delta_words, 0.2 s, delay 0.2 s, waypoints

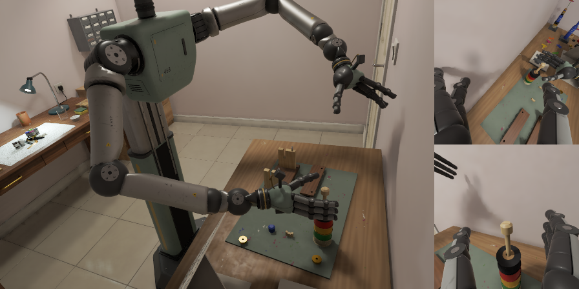R 211 560 620, 100 1 1, 1 -1 -100, 126, tips 0 -75 145, 23 74 146, 0 73 147, -23 74 147. L 384 418 829, 7 57 -82, -99 -9 -15, 126, tips 0 76 145, 23 -102 129, 0 -73 147, -23 -103 129. Base. Camera 762, -7 51 86, 99 15 0

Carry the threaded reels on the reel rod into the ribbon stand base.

R down 1 tipaway 0t500500500i500501500m500500500r500500500 L left 1 up 1 tipaway 0t500500500i500500500m500500500r500500500 B500500500
